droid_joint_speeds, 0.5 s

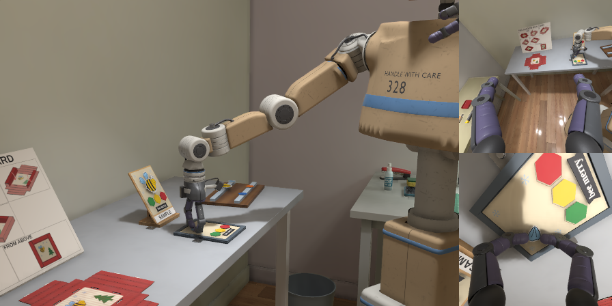R joints 49 12 6 26 -15 -76 -82, 506 -389 6, 0 0 -100, 12 99 0, 16, tips 0 -18 129, 0 15 129. L joints 95 72 -24 142 -79 19 -148, 346 238 537, 67 -58 -46, -71 -67 -21, 126, tips 0 75 146, 0 -74 147. Torso joints 633. Base. Camera 1108 801 484, -51 -84 -19, -86 52 0

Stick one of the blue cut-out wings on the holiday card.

[0.00, 0.00, 0.00, 0.01, 0.00, 0.00, 0.00, 0.79, 0.000, -0.013, 0.000, 0.000, 0.015, 0.001, 0.00, 0.00, 0.00, 0.00, 0.00, 0.00, 0.00, 0.00, 0.000, 0.000, 0.000, 0.000, 0.000, 0.000, 0.000, 0.000, 0.000, 0.000]
